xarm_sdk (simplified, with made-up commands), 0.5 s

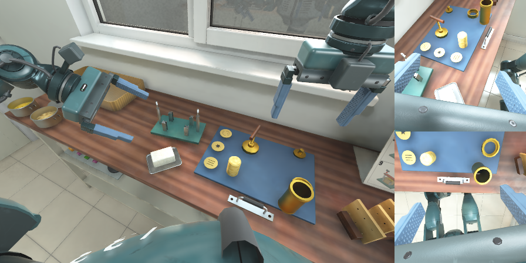R 390 -147 316, 0 0 -100, 0 -100 0, 110. L 378 211 271, 20 -81 -55, -96 -4 -29, 110. Base. Camera 109 15 514, 70 13 -70, 18 -98 0
right.set_servo_cartesian([389.6, -147.0, 316.3, -180.0, 0.0, 0.0])
right.set_gripper_position(850)
left.set_servo_cartesian([377.6, 210.9, 271.4, -152.2, -51.8, -110.0])
left.set_gripper_position(850)
base.move(0.0, 0.0, 0.0)

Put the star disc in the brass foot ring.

right.set_servo_cartesian([389.6, -147.2, 316.6, -180.0, 0.0, 0.0])
left.set_servo_cartesian([387.5, 149.4, 259.1, -168.9, -63.2, -95.0])
base.move(-0.1, -0.1, 0.0)
